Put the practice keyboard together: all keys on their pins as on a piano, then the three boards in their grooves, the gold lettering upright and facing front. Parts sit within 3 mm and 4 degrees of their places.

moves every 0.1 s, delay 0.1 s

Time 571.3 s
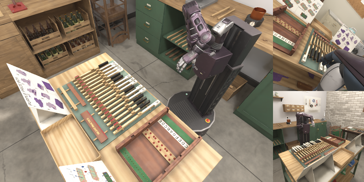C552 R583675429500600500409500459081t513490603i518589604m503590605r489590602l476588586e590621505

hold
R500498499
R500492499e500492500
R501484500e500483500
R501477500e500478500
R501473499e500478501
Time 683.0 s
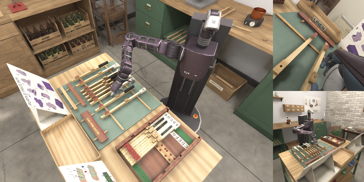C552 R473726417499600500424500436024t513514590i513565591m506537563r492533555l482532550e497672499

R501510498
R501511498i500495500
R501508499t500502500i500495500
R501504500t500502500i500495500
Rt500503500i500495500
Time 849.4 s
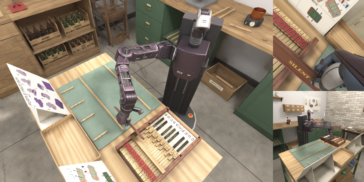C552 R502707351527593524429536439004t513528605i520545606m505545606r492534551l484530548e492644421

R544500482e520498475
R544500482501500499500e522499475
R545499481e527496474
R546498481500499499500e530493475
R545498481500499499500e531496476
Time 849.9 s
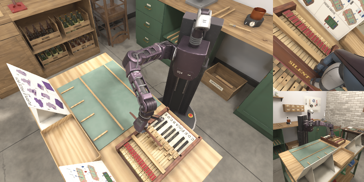C552 R523707342529593525430538440004t513528605i520545606m505545606r492534551l484530548e506642407

R544499482e531501477
R541501483501500499500e530505479
R531503488e523506484
R520506493500500499500e514506490
R509504497
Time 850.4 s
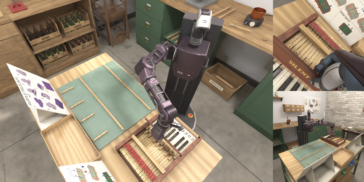C552 R543708333530592527431540440004t513528605i520545606m505545606r492534551l484530548e519644397

hold
hold
R500504501500499499500
R500508501
R500509500
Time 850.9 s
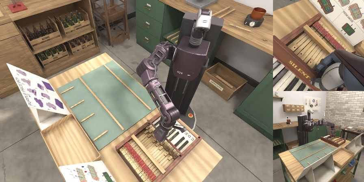C552 R544710333531591527432541439004t513528605i520545606m505545606r492534551l484530548e519646397

R500507500
R500505500
R499503501
R498502503
R497501505
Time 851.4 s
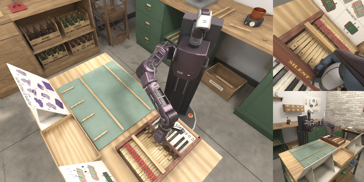C552 R543714333531591527432541439004t513528605i520545606m505545606r492534551l484530548e518647397

R497501503
R498500501
R500500501499500502500
R502499501496500505500
R505499502493500509500
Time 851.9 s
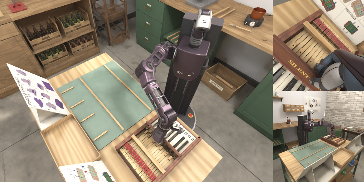C552 R542714333528593524431537438004t514528605i520545606m505545606r492534551l484530548e518646397

R507499504490500512500
R508501505489500513500e506488501
R508503506488500514500e507492499
R509505506489500514500
R508506506490500513500
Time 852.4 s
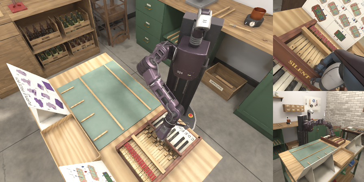C552 R545715335505600505426507434004t513528605i520545606m505545606r492534551l484530548e522641397

R505504503494500508500
hold
hold
hold
Rt501509497i499495498m500496498
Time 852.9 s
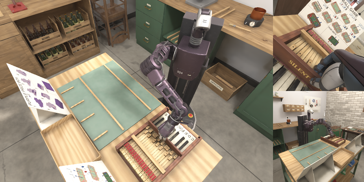C552 R546716335498600499425498433004t513529605i520545606m505545606r492534551l484530548e524640397

Rt501500500i500499500m500499500
Rt500498500i500502500m500502500
Rt500496500i500504500m500504500
Rt500491500i500513500m500513500r500500501l500501501
Rt499479499i500520499m500524499r500500502l499501500
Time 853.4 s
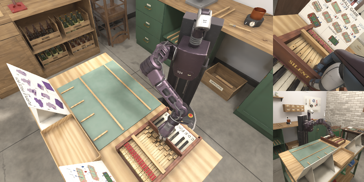C552 R546716335498600499425499433011t513525605i520548606m505548606r492534551l484530548e524640396

R501499501t499484499i500521499r500500503l499501500
Rt499491499i500513499r500499502l500501500
Rt500498500i500506500r500500502l500501501
Rm501501500
Rr500500502
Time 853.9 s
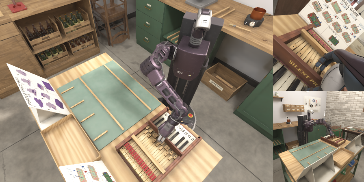C552 R546716335498600499425499433051t513508604i520571605m505571605r492534554l482532549e524640397

Rl500501501
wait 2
R501495501
R501488501
R501479501
R501472501
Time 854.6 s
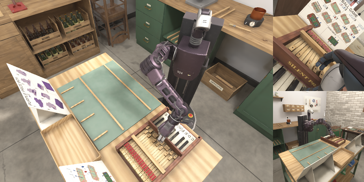C552 R546711336498600499425498433051t513508604i520571605m506571605r492534556l482533550e524637398

R501468503
R502467508e498479512
R502469516e497476515
R503473525e498471519
R504479532e499470522
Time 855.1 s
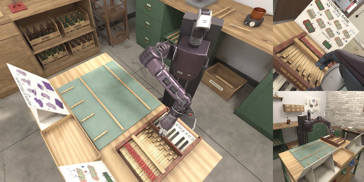C552 R546696340498600499425498433051t513508604i520571605m506571605r492534556l482533550e522625405

R504483535e497475522
R503487533e494482519
R503491525e495488514
R502495515
R502498506
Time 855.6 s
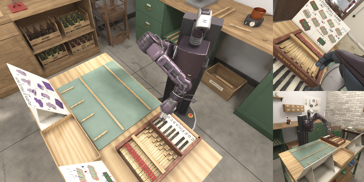C552 R547689356498600499425498433051t513508604i520571605m506571605r492534556l482533550e520616414

hold
hold
hold
hold
hold
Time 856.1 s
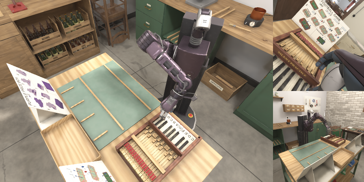C552 R548689357498600499425498433051t513508604i520571605m506571605r492534556l482533550e520616414

hold
hold
hold
hold
hold
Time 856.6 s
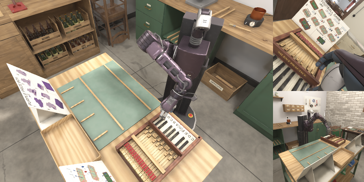C552 R548689357498600499425498433051t513508604i520571605m506571605r492534556l482533550e520616414

done
